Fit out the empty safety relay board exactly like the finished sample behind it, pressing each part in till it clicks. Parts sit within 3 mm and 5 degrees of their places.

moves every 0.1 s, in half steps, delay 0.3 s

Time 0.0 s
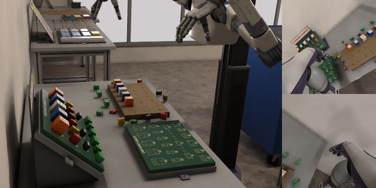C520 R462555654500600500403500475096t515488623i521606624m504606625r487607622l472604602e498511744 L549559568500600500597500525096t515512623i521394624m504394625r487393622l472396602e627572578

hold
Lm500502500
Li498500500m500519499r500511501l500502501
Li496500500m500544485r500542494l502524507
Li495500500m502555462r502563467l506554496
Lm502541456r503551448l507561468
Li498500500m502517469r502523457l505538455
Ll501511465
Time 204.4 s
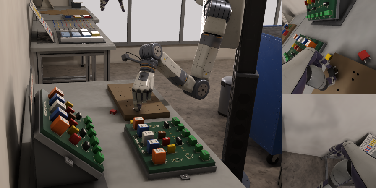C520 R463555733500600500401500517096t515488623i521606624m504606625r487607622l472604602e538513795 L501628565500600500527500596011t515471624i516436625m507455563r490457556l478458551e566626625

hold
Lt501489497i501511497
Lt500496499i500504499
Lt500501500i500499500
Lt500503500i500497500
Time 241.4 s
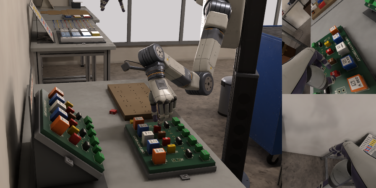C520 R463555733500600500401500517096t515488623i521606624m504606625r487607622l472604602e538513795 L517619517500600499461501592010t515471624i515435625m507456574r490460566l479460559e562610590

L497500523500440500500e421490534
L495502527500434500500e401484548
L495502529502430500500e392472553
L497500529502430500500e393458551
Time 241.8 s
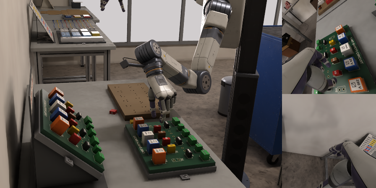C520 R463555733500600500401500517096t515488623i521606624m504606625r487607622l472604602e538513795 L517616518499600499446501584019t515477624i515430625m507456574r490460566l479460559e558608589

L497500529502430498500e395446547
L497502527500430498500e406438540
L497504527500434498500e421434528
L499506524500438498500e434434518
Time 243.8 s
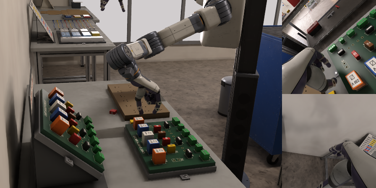C520 R463555733500600500401500517096t515488623i521606624m504606625r487607622l472604602e538513795 L508620538500600500402500481019t515477624i515430625m507456574r490460566l479460559e511577611

L476528521e495490509
L487524510
hold
hold
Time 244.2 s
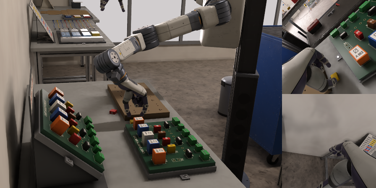C520 R463555733500600500401500517096t515488623i521606624m504606625r487607622l472604602e538513795 L498627546500600500402500481019t515477624i515430625m507456574r490460566l479460559e507570616

hold
L500508500
L500516500500498500500
L500522500
L500522498
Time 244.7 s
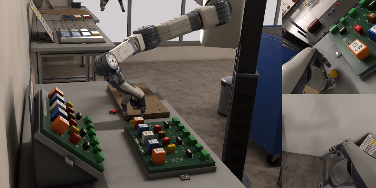C520 R463555733500600500401500517096t515488623i521606624m504606625r487607622l472604602e538513795 L497629547500600500402500481019t515477624i515430625m507456574r490460566l479460559e507570616

L500518500
L500512500
hold
L500502500
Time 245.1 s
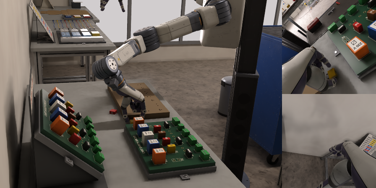C520 R463555733500600500401500517096t515488623i521606624m504606625r487607622l472604602e538513795 L497633547500600500402500480019t515477624i515430625m507456574r490460566l479460559e508572615

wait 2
Lt500494500i500504500
hold
Lt500494500i500504500
Lt500495500i500504500
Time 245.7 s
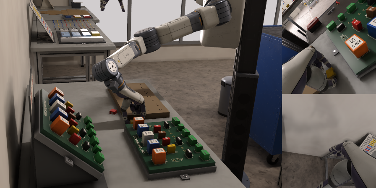C520 R463555733500600500401500517096t515488623i521606624m504606625r487607622l472604602e538513795 L497634547500600500402500480019t515477624i515430625m507456574r490460566l479460559e508573615

Lt500495500i500504500
Lt500495499i500502500
Lt500495498i500504499r500500499
Lt501490497i501509497m500500497r500500497l500500498
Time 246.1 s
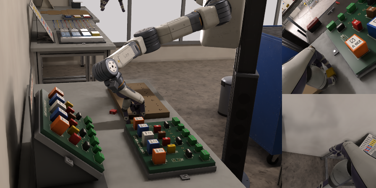C520 R463555733500600500401500517096t515488623i521606624m504606625r487607622l472604602e538513795 L497634547500600500402500480011t515471625i515435626m507456574r490460566l479460559e508572615

Lt501486496i502514496
Lm500500497r500500497l500500497
L500496500t501486496m500500497r500500497
L500488500i502513496m500500497r500500497l501499498
L500480500500494500500m500500497r500500497l501499498
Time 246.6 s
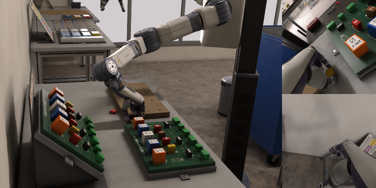C520 R463555733500600500401500517096t515488623i521606624m504606625r487607622l472604602e538513795 L497634547500600500402500480009t515470624i515435625m507456572r490460564l479460558e508573615

L500472502500484500500
L502468504500468500500m500500497r500499497l500500498e496464484
L505470505500452500500e497450472
L507476507500438500500m500500497r500499498l500500498e499440458
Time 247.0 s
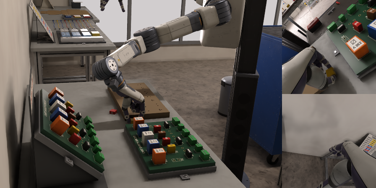C520 R463555733500600500401500517096t515488623i521606624m504606625r487607622l472604602e538513795 L497632547500600500402500479008t515469624i516436625m507456568r490460561l479460555e508572615

L507482509500428500500e505450455
L507484509500424500500m500499498r499499498l500499498e507452457
L507486509500422502500e507456461
L507488509500428502500e504462469
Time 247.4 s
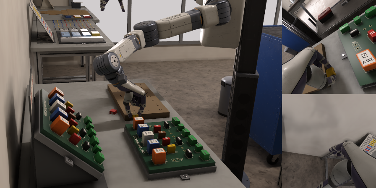C520 R463555733500600500401500517096t515488623i521606624m504606625r487607622l472604602e538513795 L498627548500600499412500453008t515469624i516436625m507456565r490459558l479460553e507564610

L507492507502438500500m500500499r500498499e508470479
L507496507502450500500e503496492
L507496505500462500500e501530508
L505498505500480502500e500542516
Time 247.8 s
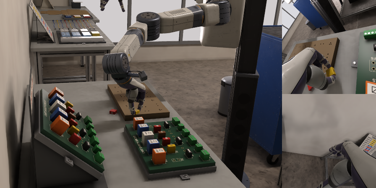C520 R463555733500600500401500517096t515488623i521606624m504606625r487607622l472604602e538513795 L499624550500600499446499416009t515469624i516436625m507455563r490458556l478459551e508555603

hold
hold
hold
hold
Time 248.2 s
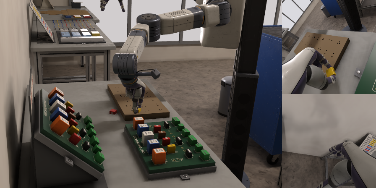C520 R463555733500600500401500517096t515488623i521606624m504606625r487607622l472604602e538513795 L500623551500600499470499405009t515469624i516436625m507455563r490457555l478458551e508558603

Lt502488496i502512496
Lt501494499i501506499
Lt500501500i500499500e500494500
Lt500503500i500497500
Lt500504500i500496500
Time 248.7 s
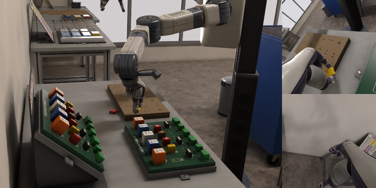C520 R463555733500600500401500517096t515488623i521606624m504606625r487607622l472604602e538513795 L500623551499600500470500405009t515470624i516436625m507455563r490457555l478458551e508559604

L502500500
Lt500503500i500499500m500501503r500501502l500501501
Lm500501506r500504503l500502505
Li499500500m499500507r500501505l500501504
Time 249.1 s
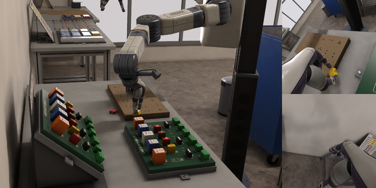C520 R463555733500600500401500517096t515488623i521606624m504606625r487607622l472604602e538513795 L500623551499600500470499405014t515473624i516432625m507455563r490457555l478458551e508558603

Lm499500506r500501504l500501503
Lm500500502r500500506l501501504e498490498
L500494500m500500502r500501505l501501504
L500486500m500500502r500500504e498476496
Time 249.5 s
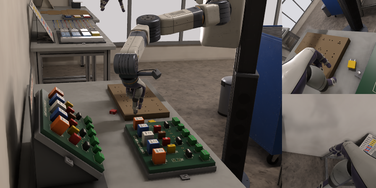C520 R463555733500600500401500517096t515488623i521606624m504606625r487607622l472604602e538513795 L500623551499600500470500405016t515475624i515431625m506456569r490459560l478460555e508558603

L498476500m500500503r500500502e498468500
L500470500l500500501e496460498
L500476500m500500502e496470502
Le498484502
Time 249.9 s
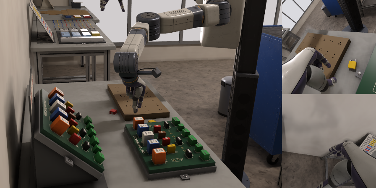C520 R463555733500600500401500517096t515488623i521606624m504606625r487607622l472604602e538513795 L500622551499600500470500405016t515475624i515431625m506457572r490460565l479461559e508556603

hold
hold
hold
L500482502498500498500t500503500i500497500e497480506
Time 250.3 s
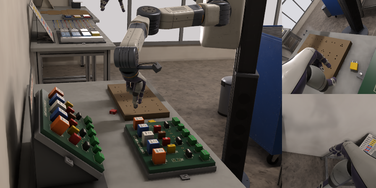C520 R463555733500600500401500517096t515488623i521606624m504606625r487607622l472604602e538513795 L500618551499600500470499405016t515475624i515431625m506457574r490460566l478461560e507550603

Re498498500 L503464508494498497500e492454515
Re498498500 L509446527485498492500e478428553
L518440548474496485500e469430594
L524438566463496480500e464460631
L527440571459494477500e468510651
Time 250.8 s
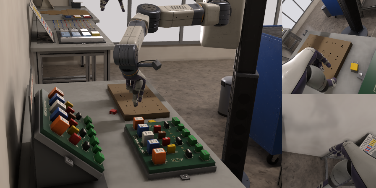C520 R463555732500600500401500517096t515488623i521606624m504606625r487607622l472604602e538513795 L500615551500600498470498405019t515477624i515429625m506457574r490460566l478461560e507546604

Re502494500 L526448567461494479500e479558644
L523456558467494480500e492590620
L517466544474496483500e504598586
L514476533480496488500e511590555
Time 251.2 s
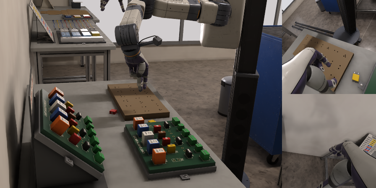C520 R463556733500600500401500517096t515488623i521606624m504606625r487607622l472604602e538514795 L505604561511597478472481406021t515478624i515428625m506457574r490460566l478461560e501538626

L506488519489498493500e510558529
L503496510e503522512
Le500502502
hold
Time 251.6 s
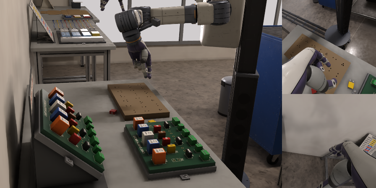C520 R463555733500600500401500517096t515488623i521606624m504606625r487607622l472604602e538512795 L509596570522589460472467410021t515478624i515428625m506457574r490460566l478461560e500555645

hold
L502492496500506500500t500496500i500503500e498488500
L503488494502514500500t501492499i501508499m500500498r500500498l501499499e498484502
L505500487506534499500t500496500i500503500m500499500r499500500l501500500e498490504
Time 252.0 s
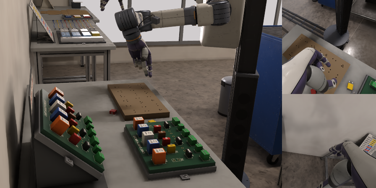C520 R463555733500600500401500517096t515488623i521606624m504606625r487607622l472604602e538512795 L509595571523588459472465410021t515478624i515428625m506457574r490460566l478461560e501558646

L508520483510552497500t500502500i500499500m500500501r500500501
L509534477511566495500r500500501l500500501
L511538473511572495500
L511540471511574493500
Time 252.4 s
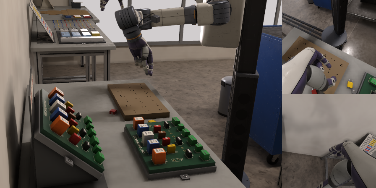C520 R463555733500600500401500517096t515488623i521606624m504606625r487607622l472604602e538512795 L510594570519589458463467413013t515473624i516433625m506457573r490460565l479461559e501556647

L511542471509576491500
L511540471509576491500e520564514
L511542471509576491500e531594508
L508542469507576489500e544616501
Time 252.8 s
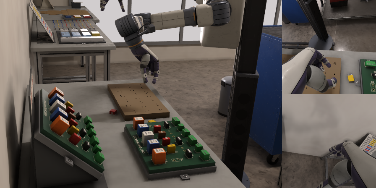C520 R463555733500600500401500517096t515488623i521606624m504606625r487607622l472604602e538513795 L511601565503592460427475437018t515477624i515430625m506457575r490460566l479461560e502562649

L508542469505576487500e558626495
L509542471503576488500e569626490
L511542471503576488500e580624482
L509544471501576488500e586610481
